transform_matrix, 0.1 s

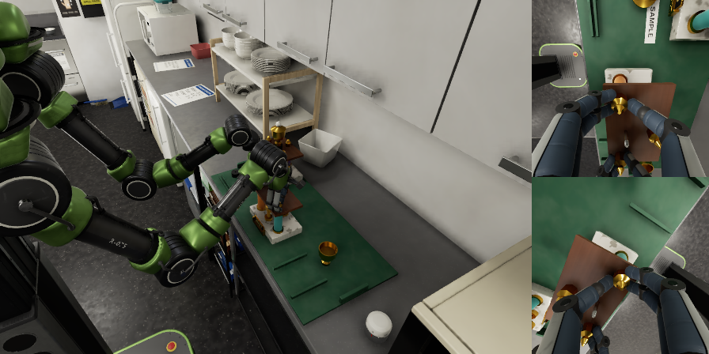R 619 -60 1158, 0 0 -100, -82 -57 0, 14, tips 0 -17 145, 12 15 146, -12 14 147. L 620 63 1157, 0 0 -100, 99 -11 0, 15, tips 0 17 144, 12 -14 146, -12 -15 146. Base. Camera 241 -701 1856, 36 70 -62, 89 -46 -1
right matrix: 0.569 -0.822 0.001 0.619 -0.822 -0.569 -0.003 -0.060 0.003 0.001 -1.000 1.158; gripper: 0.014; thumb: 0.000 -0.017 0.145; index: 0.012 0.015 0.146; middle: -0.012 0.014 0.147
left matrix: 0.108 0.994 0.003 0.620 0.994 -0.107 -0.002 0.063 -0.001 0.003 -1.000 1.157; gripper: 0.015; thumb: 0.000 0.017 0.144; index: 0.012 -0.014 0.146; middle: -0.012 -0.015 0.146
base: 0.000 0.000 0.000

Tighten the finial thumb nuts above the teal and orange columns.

right matrix: 0.572 -0.820 -0.002 0.619 -0.820 -0.572 -0.004 -0.061 0.002 0.004 -1.000 1.159; gripper: 0.000; thumb: 0.000 -0.008 0.142; index: 0.012 0.009 0.144; middle: -0.012 0.007 0.144
left matrix: 0.108 0.994 0.002 0.620 0.994 -0.108 -0.002 0.062 -0.002 0.002 -1.000 1.157; gripper: 0.000; thumb: 0.000 0.011 0.142; index: 0.012 -0.008 0.144; middle: -0.012 -0.008 0.144
